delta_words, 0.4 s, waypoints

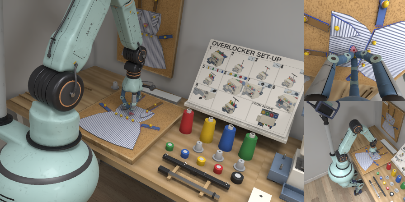R -35 624 1043, 0 100 0, -71 0 -71, 6, tips 0 -9 147, 10 5 146, -11 6 147. Base. Camera 668, 5 49 87, 100 -9 0

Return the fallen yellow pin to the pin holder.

R up 9 tipaway 0 close 6t500505497i494497497m507496497 B500500500
